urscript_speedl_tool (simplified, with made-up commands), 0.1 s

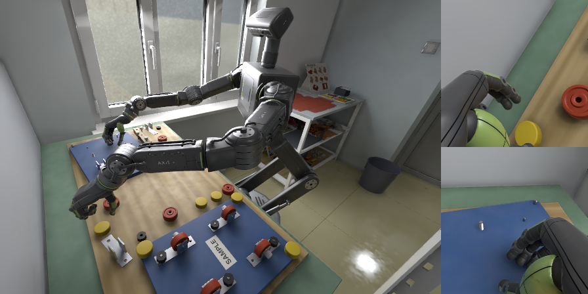R -465 516 816, 4 87 -49, -99 -2 -13, 27, tips 15 26 125, 21 67 125, 4 68 125, -13 67 121, -28 70 109. L -317 494 397, 0 100 0, 99 0 14, 55, tips 15 -12 124, 24 -82 126, 6 -82 126, -10 -41 66, -21 -40 59. Base. Camera 565, 4 52 85, 100 -8 0

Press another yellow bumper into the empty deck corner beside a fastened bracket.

right: speedl(in_tool([0.000, 0.000, 0.000, 0.00, 0.00, 0.00]), a=5)
right: rq_move(185)
right: set_thumb([0.000, 0.000, 0.000])
right: set_index([0.000, 0.000, 0.000])
right: set_middle([0.000, 0.000, 0.000])
right: set_ring([0.000, 0.000, 0.000])
right: set_little([0.000, 0.000, 0.000])
left: speedl(in_tool([-0.035, 0.008, 0.003, 0.00, 0.00, 0.00]), a=5)
left: rq_move(108)
left: set_thumb([0.000, 0.000, 0.000])
left: set_index([0.000, 0.000, 0.000])
left: set_middle([0.000, 0.000, 0.000])
left: set_ring([0.000, 0.000, 0.000])
left: set_little([0.000, 0.000, 0.000])
set_base([0.000, 0.000, 0.00])
